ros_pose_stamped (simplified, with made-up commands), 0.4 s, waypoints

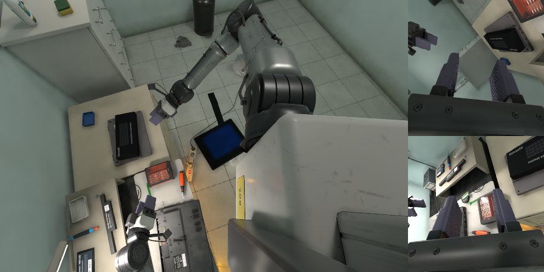R 406 -373 333, 72 55 -42, 28 -79 -54, 46. L 382 -26 298, 9 -85 -53, 64 45 -62, 46. Base. Camera 164 -56 972, 3 -36 -93, -100 -7 0
right_pose: {position: {x: 0.4065, y: -0.3734, z: 0.3329}, orientation: {x: -0.844, y: -0.004, z: -0.427, w: 0.324}}
right_gripper: {position: 0.0464}
left_pose: {position: {x: 0.3818, y: -0.0260, z: 0.2985}, orientation: {x: 0.276, y: 0.829, z: -0.443, w: 0.202}}
left_gripper: {position: 0.0464}
base: {forward: 0.0000, left: 0.0000, turn_left: 0.000}

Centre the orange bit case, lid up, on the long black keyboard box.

right_pose: {position: {x: 0.4323, y: -0.3306, z: 0.3468}, orientation: {x: -0.810, y: -0.027, z: -0.439, w: 0.388}}
left_pose: {position: {x: 0.3849, y: -0.0470, z: 0.3232}, orientation: {x: 0.477, y: 0.708, z: -0.347, w: 0.389}}
